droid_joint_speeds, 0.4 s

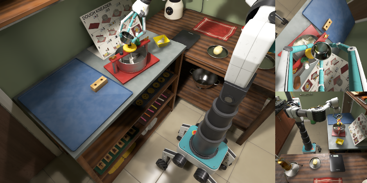R joints 98 37 -99 116 79 -58 75, 602 33 1080, 29 39 -87, 93 8 35, 64, tips 0 -38 199, 33 20 199, -34 20 199. Torso joints 426. Base. Camera -15 664 1677, 42 -47 -78, -78 -63 -5

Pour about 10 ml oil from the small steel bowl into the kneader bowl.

[0.14, 0.14, 0.11, -0.38, 0.51, -0.39, -0.66, 0.72, 0.000, 0.000, 0.000, 0.000, 0.000, 0.000, 0.000, 0.000, 0.000, -0.002, 0.000, 0.000, 0.000]
